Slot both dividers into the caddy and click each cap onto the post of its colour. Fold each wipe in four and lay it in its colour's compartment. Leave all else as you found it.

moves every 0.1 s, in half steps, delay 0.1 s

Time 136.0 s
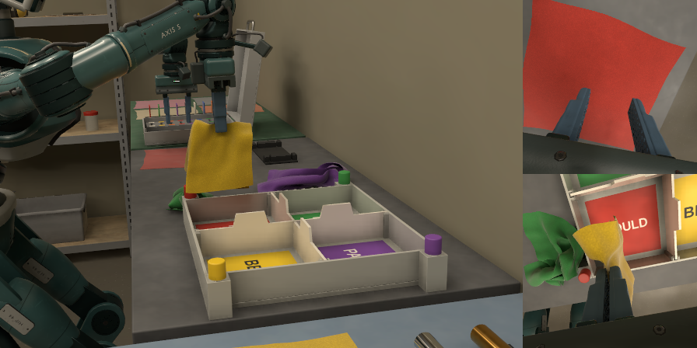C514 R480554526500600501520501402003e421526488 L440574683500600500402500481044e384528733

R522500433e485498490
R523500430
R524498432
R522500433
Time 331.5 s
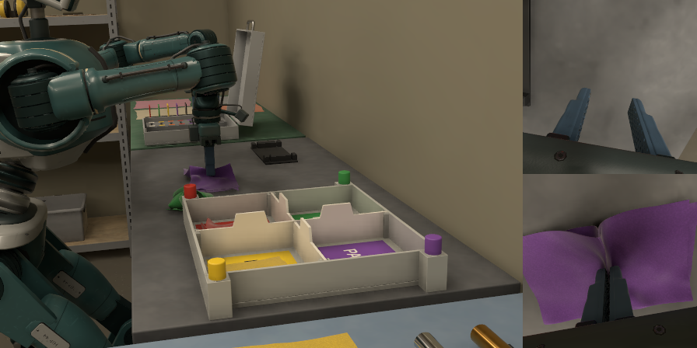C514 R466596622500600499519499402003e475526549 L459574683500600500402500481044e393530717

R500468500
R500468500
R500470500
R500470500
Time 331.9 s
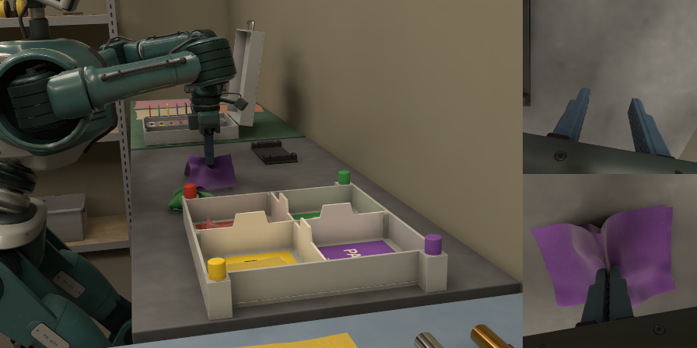C514 R466589622500600500519499402003e474523549 L459574683500600500402500481044e393530717

R500470500501500502500e497478495
R500476500e498484497
R502482499e499492498
R502480496e499488494
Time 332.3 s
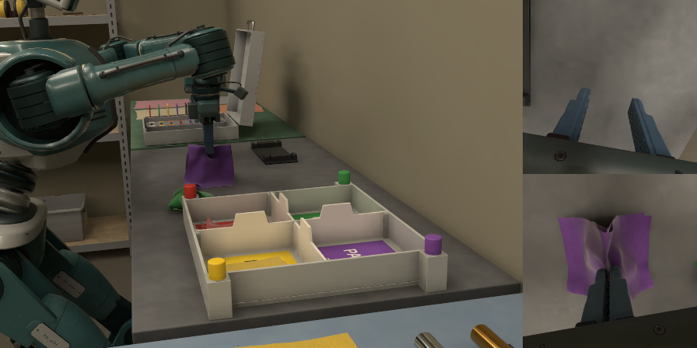C514 R466583622500600500519500402003e474519548 L459574683500600500402500481044e393530717

R504472495e498484492
R505460492
R507450489
R508444486
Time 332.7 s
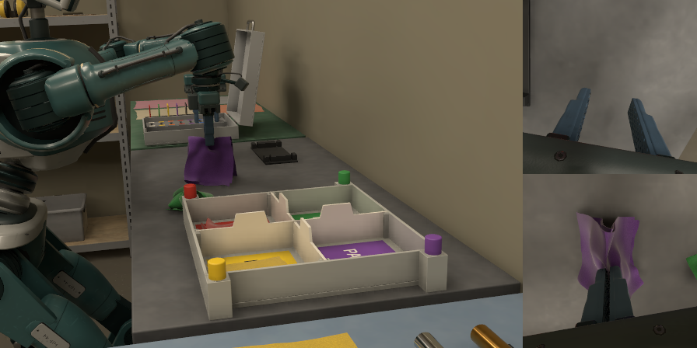C514 R467576620500600500519500402003e474515546 L459574683500600500402500481044e393530717

R506442487
R507442489
R509444488
R509444488
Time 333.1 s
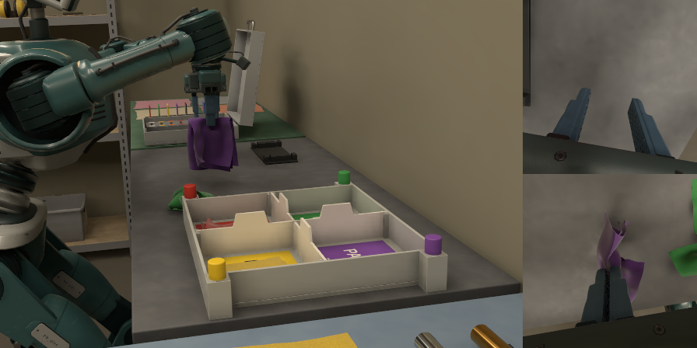C514 R468564618500600500519500402003e473510543 L459574683500600500402500481044e393530717

R507446489e491470489
R506456491
R505468492
R502484496
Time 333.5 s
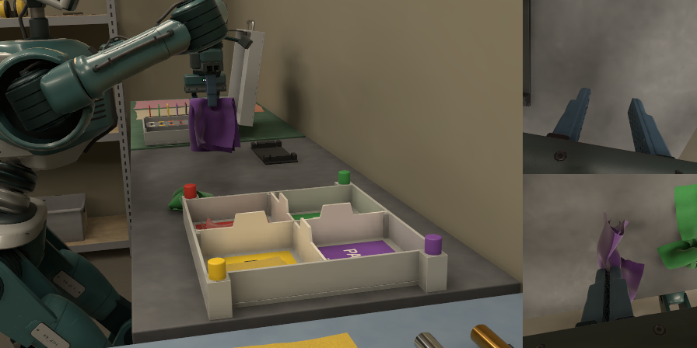C514 R470553615500600500518500402003e471505541 L459574683500600500402500481044e393530717

hold
hold
hold
hold
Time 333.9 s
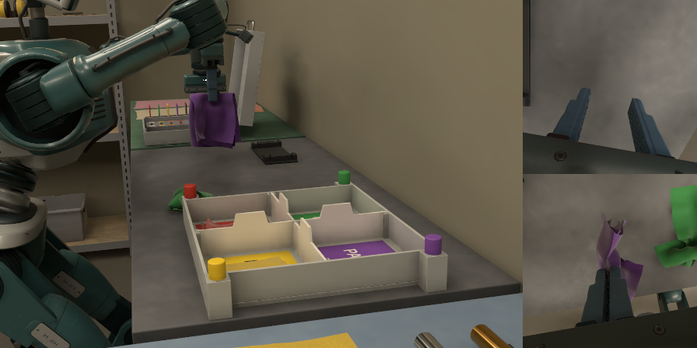C514 R470552615500600500518500402003e471505541 L459574683500600500402500481044e393530717

hold
hold
hold
hold
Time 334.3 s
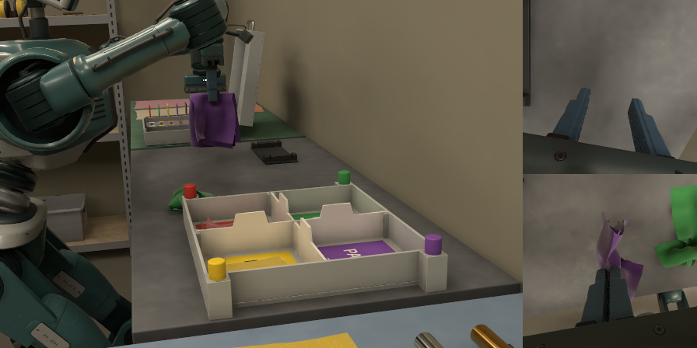C514 R470552615500600500518500402003e471505541 L459574683500600500402500481044e393530717

hold
hold
hold
R507498484
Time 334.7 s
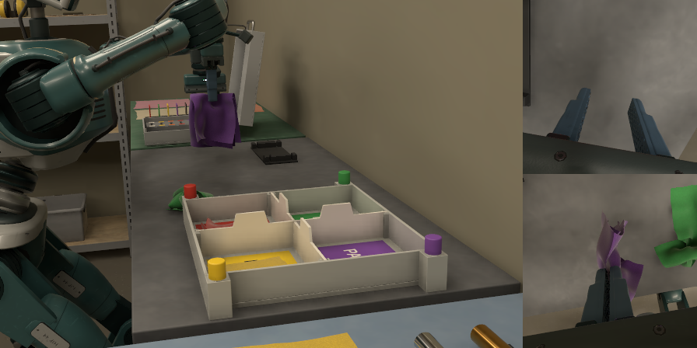C514 R470552615500600500518500402003e471505541 L459574683500600500402500481044e393530717

R517496466
R528494446
R536492432
R538492428
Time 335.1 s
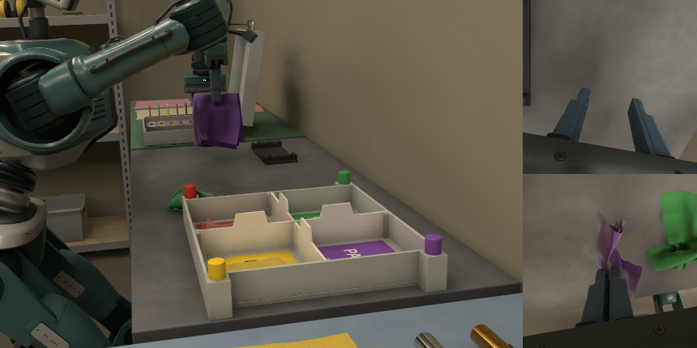C514 R474551606500600500518500402003e473506531 L459574683500600500402500481044e393530717

R540492427499500498500e498500431
R539492425
R537490426
R540490427
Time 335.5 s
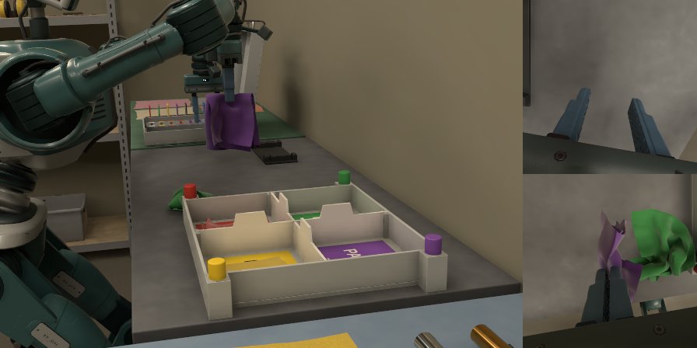C514 R482549590500600500519500402003e472507516 L459574683500600500402500481044e393530717

R540492427
R538492428
R537492426
R537492426e482504448
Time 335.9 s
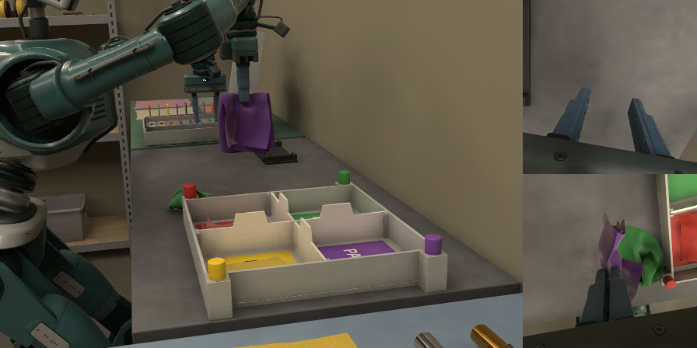C514 R491547574500600500519500402003e470510503 L459574683500600500402500481044e393530717

R537494426
R538494428
R538496428499500498500
R538498428
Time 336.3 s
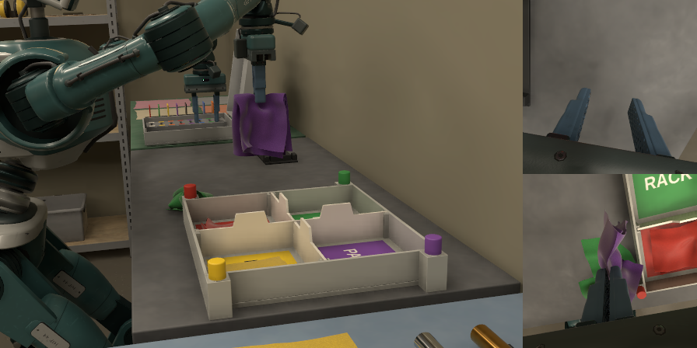C514 R499546558499600500519500402003e466512493 L459574683500600500402500481044e393530717

R539500425
R537500426
R540500427e482506471
R538502428e482502474
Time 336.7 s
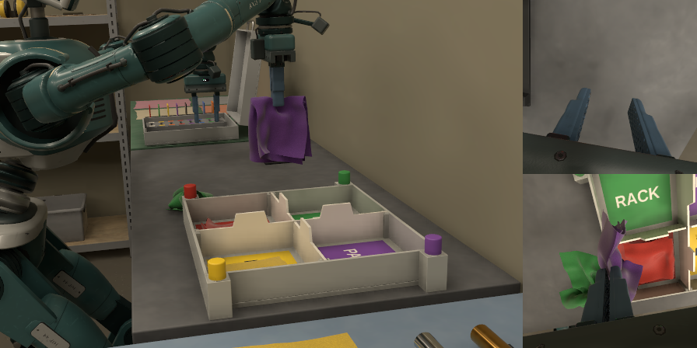C514 R507546542500600500519500402003e463514486 L459574683500600500402500481044e393530717

R537502426
R539500425
R539502425
R538502428
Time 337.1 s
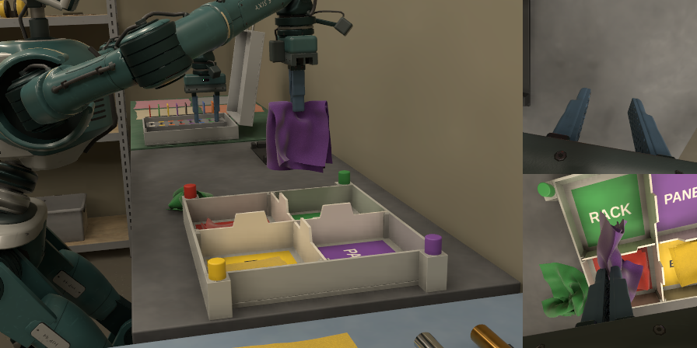C514 R516546526499600500519500402003e460516482 L459574683500600500402500481044e393530717

R537502426
R538502428
R538506428499500498500
R534518433e498502497
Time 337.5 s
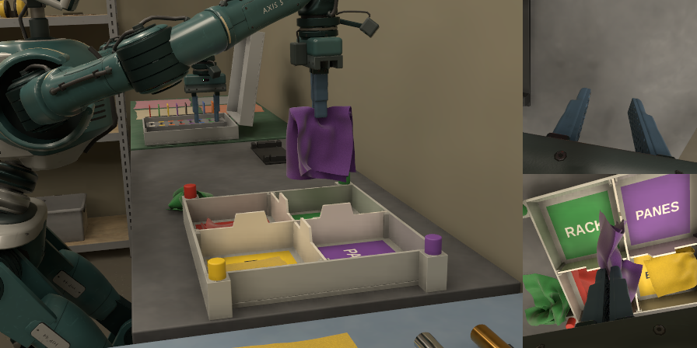C514 R524547510499600500519500402003e460517481 L459574683500600500402500481044e393530717

R528530439
R520532453
R514530468
R507518484
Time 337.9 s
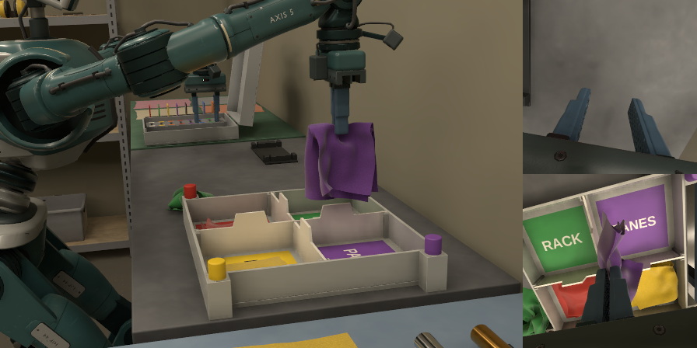C514 R529553498500600500519500402003e460519480 L459574683500600500402500481044e393530717

hold
hold
hold
hold
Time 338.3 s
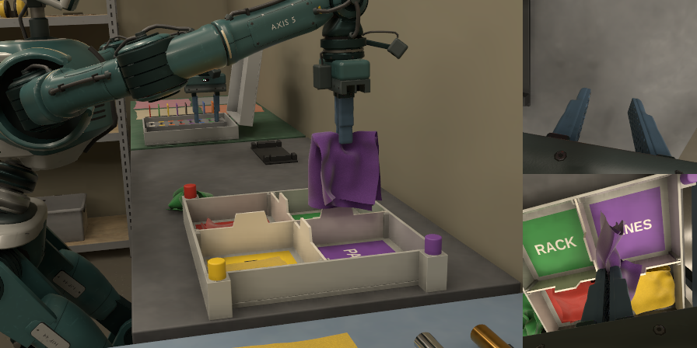C514 R530554497500600500519500402003e460520480 L459574683500600500402500481044e393530717

hold
hold
hold
hold
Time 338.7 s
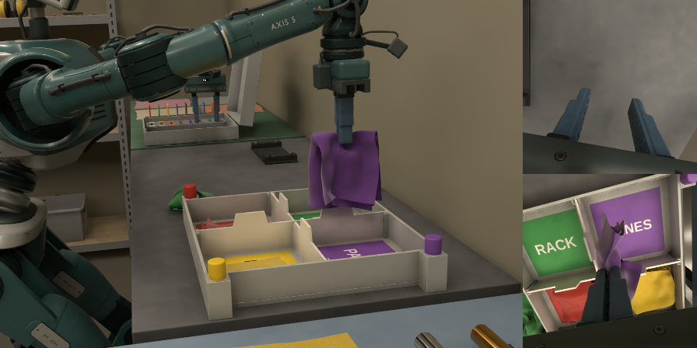C514 R530554497500600500519500402003e460520480 L459574683500600500402500481044e393530717

hold
hold
hold
R502510499
R502520499
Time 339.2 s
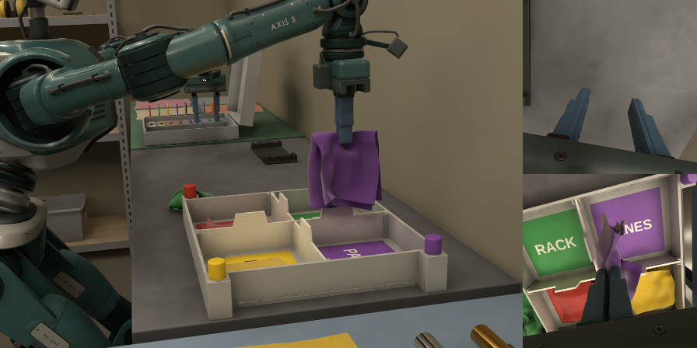C514 R530554497500600500519500402003e460520480 L459574683500600500402500481044e393530717

R503530498
R506536499
R506538499
R504540500
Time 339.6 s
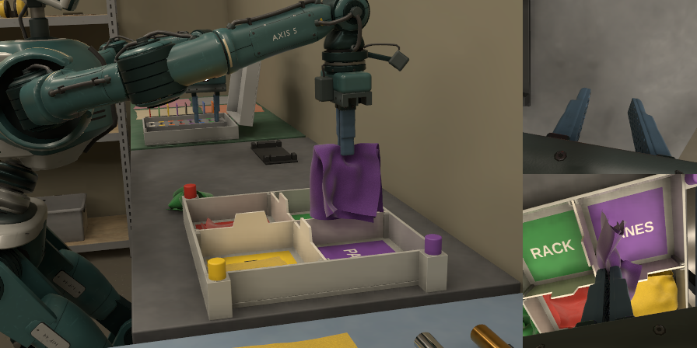C514 R531561497500600500519500402003e460523479 L459574683500600500402500481044e393530717

R501538502
R500538507
R498532515
R496528524
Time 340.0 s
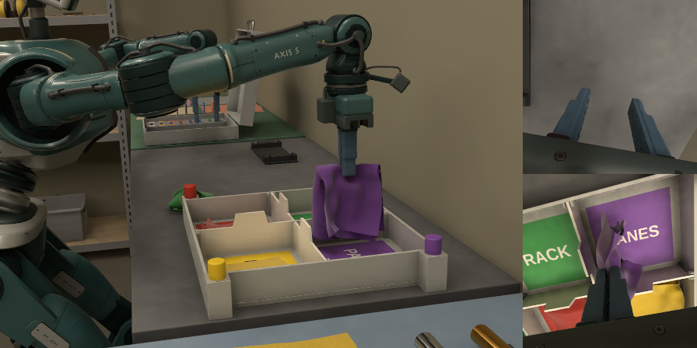C514 R531569498500600500519500402003e460527478 L459574683500600500402500481044e393530717

R495522522
R498516515e497498499
R501512502
R502510492
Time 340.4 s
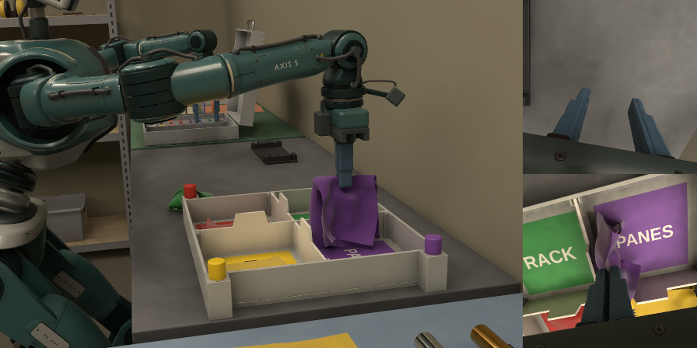C514 R530574502500600500519500402003e460527478 L459574683500600500402500481044e393530717

R504514479
R506518471
R505520469
R506520471
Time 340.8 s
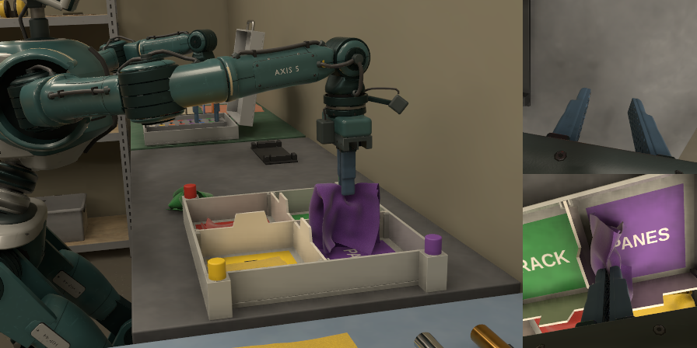C514 R531577497500600500519500402003e459529477 L459574683500600500402500481044e393530717

R507522473
R505524474
R505524474
R506524475
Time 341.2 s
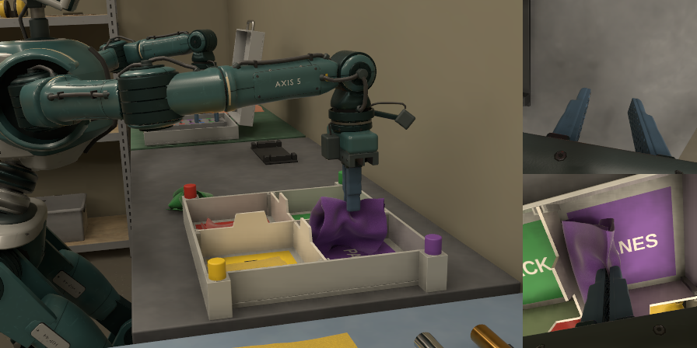C514 R532582491500600500519500402003e459531476 L459574683500600500402500481044e393530717

R506524475
R503524475
R503524475
R506524475
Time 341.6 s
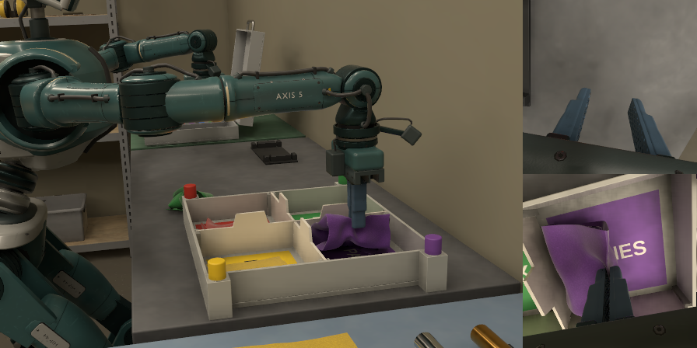C514 R533587485500600500519500402003e459533476 L459574683500600500402500481044e393530717

R506524475
R504526476
R504526476
R506526475
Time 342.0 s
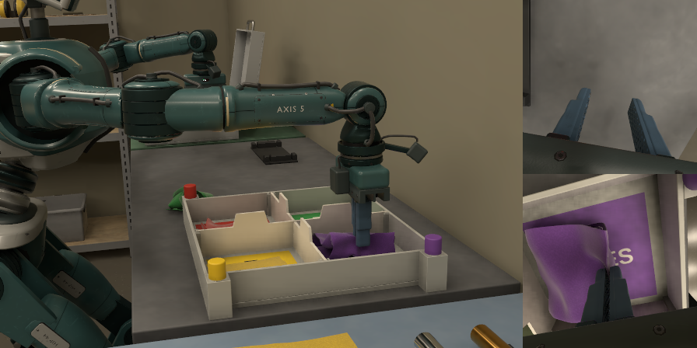C514 R534593480500600500519500402003e460535477 L459574683500600500402500481044e393530717

R506526475
R504524476
R504518479
R502514485
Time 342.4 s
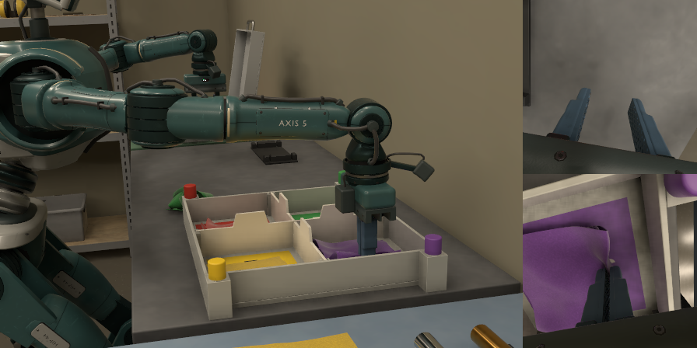C514 R535597475500600500519500402003e461538478 L459574683500600500402500481044e393530717

R502512492500500500490
R501508497
hold
hold
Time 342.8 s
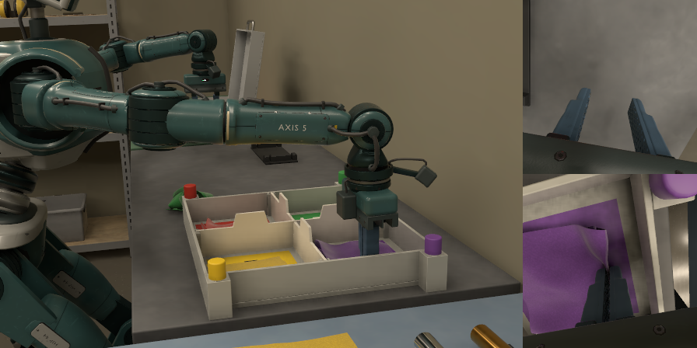C514 R535598473500600501519501402003e461538478 L459574683500600500402500481044e393530717

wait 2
R501504497498500501512
R502502496498500501519
R502502496
R501496497
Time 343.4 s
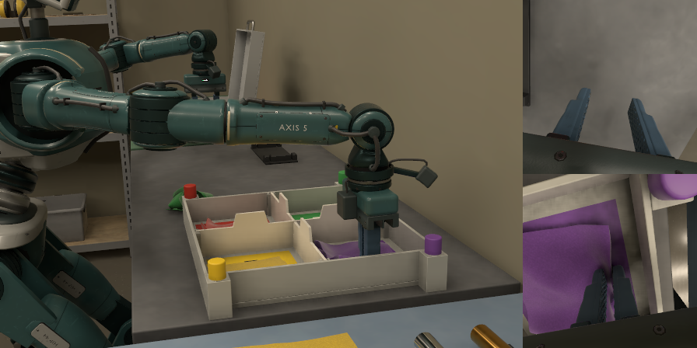C514 R536599473500600500519500402018e461538479 L460574683500600500402500481044e393530717

R500494496
R501492495
R501482497
R500470500
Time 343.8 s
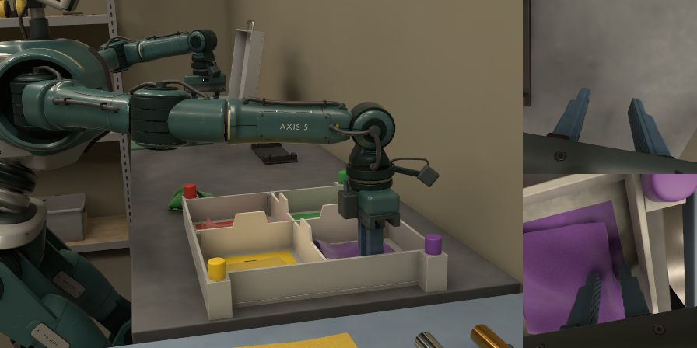C514 R536597472500600500519500402022e461537479 L459574683500600500402500481044e393530717

R500454500e495474496 Le499500498
R498442501
R494436506
R492438510500500500504
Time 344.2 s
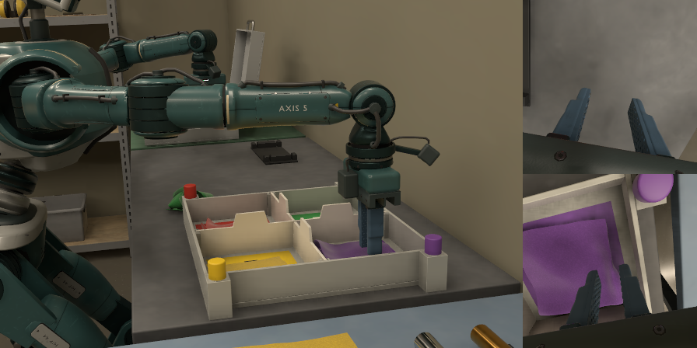C514 R535586472500600500519500402022e461532478 L459574683500600500402500481044e393530717

R489440513
R486440520500500500506
R485442521
R485444518
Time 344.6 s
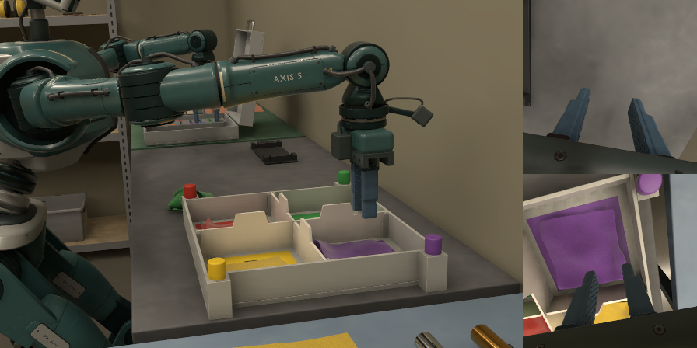C514 R533573476500600500519500402028e458527476 L459574683500600500402500481044e393530717

R489454516
R491466512
R494482506
R498496501500500500503
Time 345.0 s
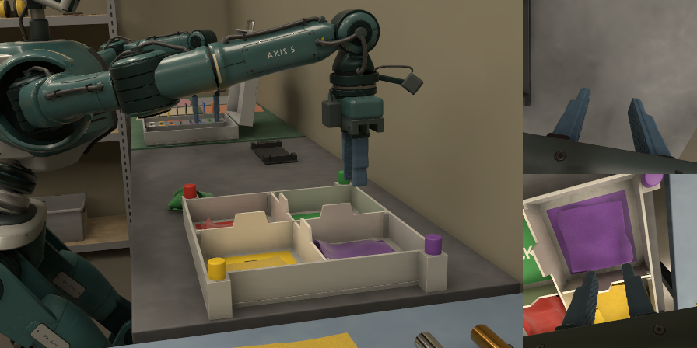C514 R531564479500600500519500402028e457524476 L459574683500600500402500481044e393530717

hold
hold
hold
hold
R497498511500492500500 L500498484
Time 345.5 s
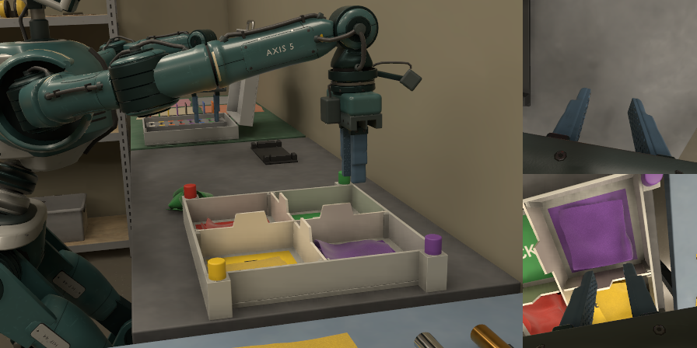C514 R530564479500600500519500402031e457525476 L459574683500600500402500481044e393530717

R494498520500484500500 L500498465500498500500
R491498531500476500500e494492494 L500496446500496500500
R486498539500470500503 L502496433500494500503
R486498543500466500500 L500496427500494500500
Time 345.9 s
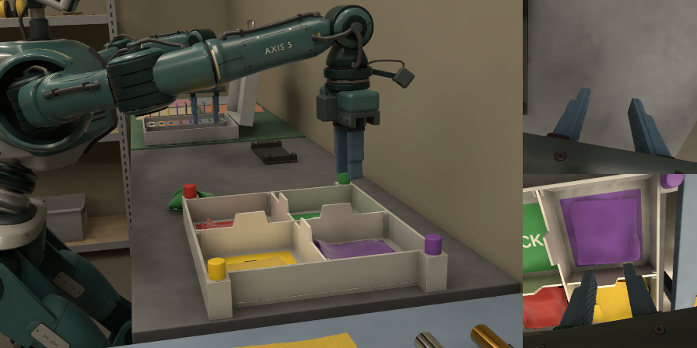C514 R528564485500600500535500406034e456524474 L460574672500600500402500478047e398528715

R486500543500466500500 L499496426500494500500
R485498544500466500500 L500494427
R485498544500464500503 L500494427498496501500
R485498544500464500500 L500494427500494500500
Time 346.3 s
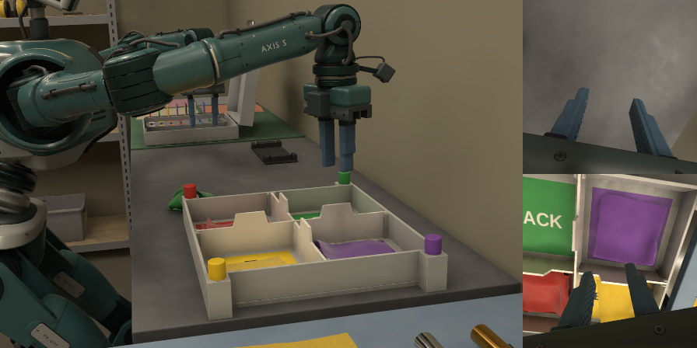C514 R525563495500600500559500419037e455524474 L460572656500600500403500475047e409525711

R486500543500466500500 L500496427500494500503
R486498543500466500500 L499496426500494500500e553478468
R486498543500466500504 L500496427500494500500e553476463
R485498544500466500500 L500494427500494500500
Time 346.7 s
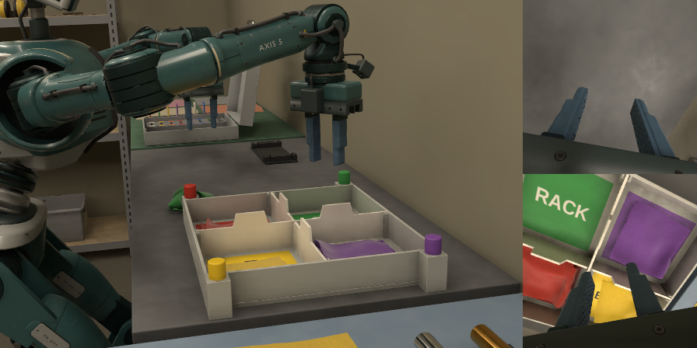C514 R522563504500600500578500437041e456524474 L460571640500600501405501470050e421521704

R486498546500466500500 L500496427
R486498543500466500500 L499500428500496500500
R486498543500466500503 L496506428500494500500
R485498544500466500500e508492509 L495510426499494498500
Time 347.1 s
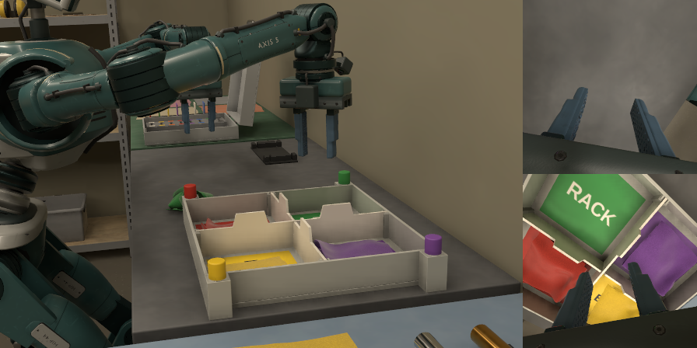C514 R519563514500600500591499459044e457524476 L459571624500600501406500466050e433518694

R485498544500466500500e509490511 L494512429499494498500
R485496544500466500500 L493514430500494500500
R486498543500466500503 L493514430500494500500e541494440
R486500543500466500500 L493512427500494500500e537490438
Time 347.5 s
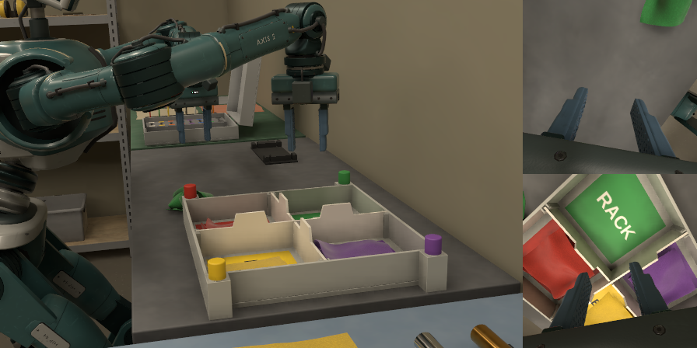C514 R516562524500600499599500484047e459523478 L458574608500600501407500462050e443517682

R485498544500466500500 L493512427500494500500e535492434
R485498544501466502500 L494512429500494500500
R486498543501466502503 L494514431497494499500
R488500535500472500500 L495512445497494499500
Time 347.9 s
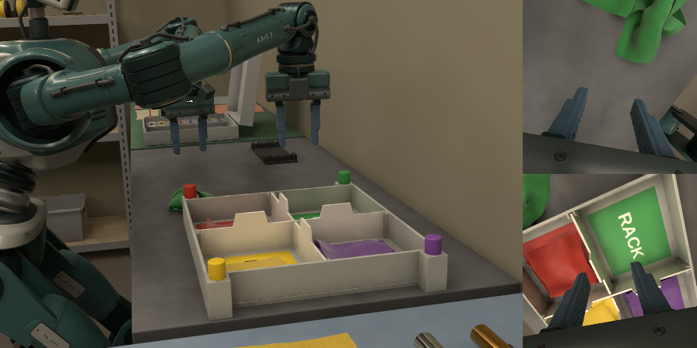C514 R513562533500600500600500510050e462522481 L456577592500600500409500458050e450516667

R491498524500480500500 L497508460500496500500
R497498514 L498504478
R500500504502498499500
hold
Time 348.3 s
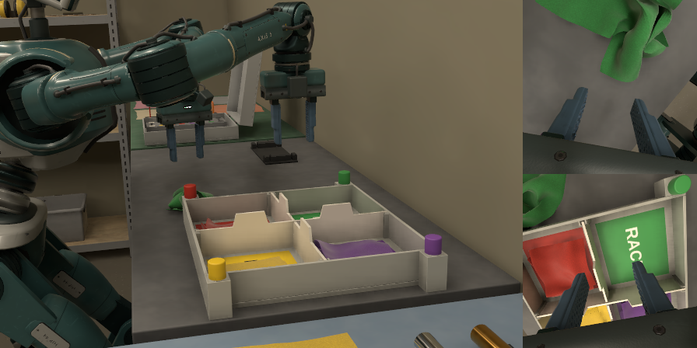C514 R512562537500600500598500519050e463522483 L456578587500600501410500456050e452517662

hold
R498502504500492500500 L498504497
R496504509500484500500 L498510492500498500503
R496506516500474500500 L498518489
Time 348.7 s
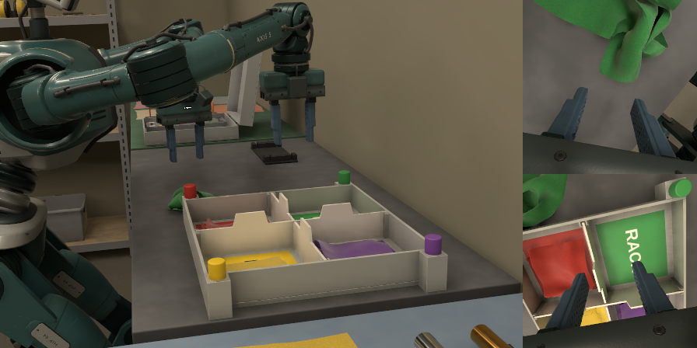C514 R511562538500600500597500525050e463523483 L455579586500600500410500456053e452517661

R495506519500466500500 L497524488500496500500
R495508522499462498500 L496526486
R493508523499462498500e506496510 L497526483499496498504
R493508523500462500500 L498526485
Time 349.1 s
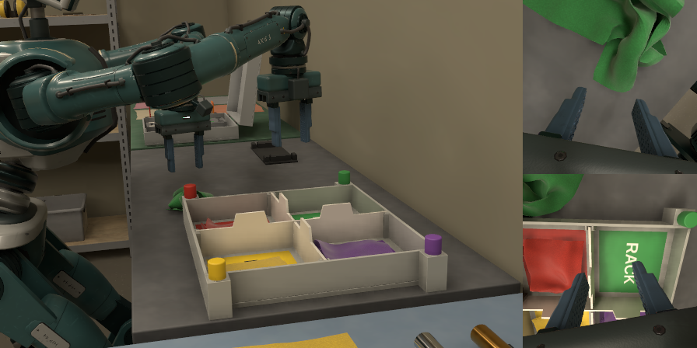C514 R510564542500600500587500550050e464523485 L455585583500600500411500454057e454520658

R492506521500464500503 L497524488500498500500
R495506522500464500500 L497524488500498500500e505508485
R495506522500462500500 L497528490500496500500e504506484
R493508523500462500500 L499528494
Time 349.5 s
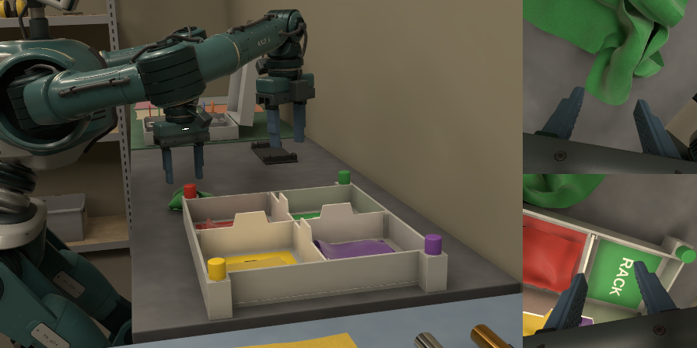C514 R509565547500600500569500572053e466523487 L454590580500600500413500452057e455522654

R493508523500464500500 L500528496
R495508522499464498500 L499530498
R495508522499462498500 L500528500
R493506523500462500500 L500522500
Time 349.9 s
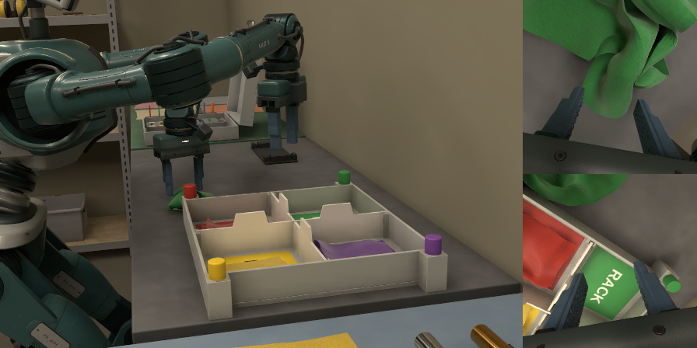C514 R507567552500600500546500589053e468524490 L454597580500600500413500451057e456525653

R493506523500462500500 L500518500
R492508521500464500500e506500510 L500512500
R494508520500464500503e504496511 L500510500
R495508522500462500500 L500508500
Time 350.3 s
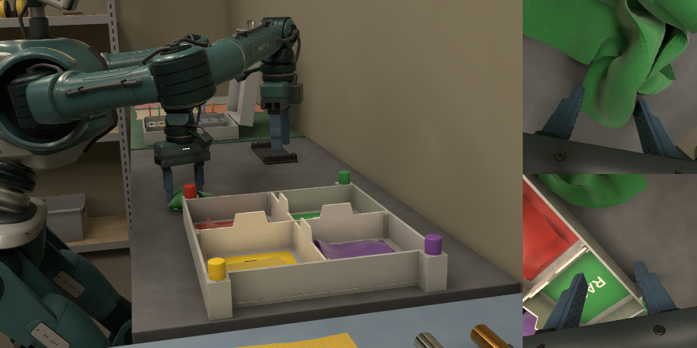C514 R506568556500600500520500598056e469524493 L454600580500600500413500451057e456527653

R493508523500462500500 L498508501
R493506523500464500500 L500508500
R494506520502466499500 L500510500
R496506516502470499500
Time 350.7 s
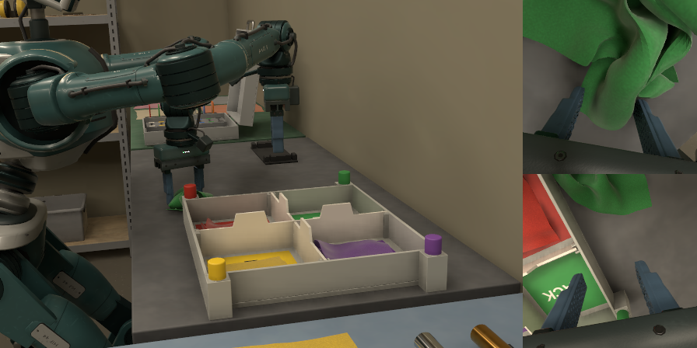C514 R504570561500600500492500600056e471526496 L454601580501600500413500451057e456528653

R498506513500478500500
hold
R499500503500498500500
R500500500
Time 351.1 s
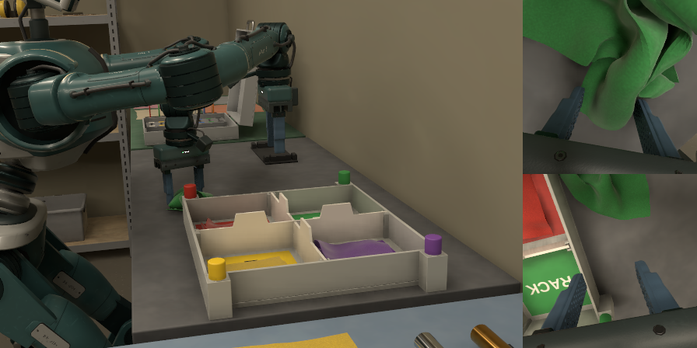C514 R504571563500600500482500598056e471526497 L454601580501600500413501451057e456528653

hold
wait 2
L500506500499500503495
hold
hold
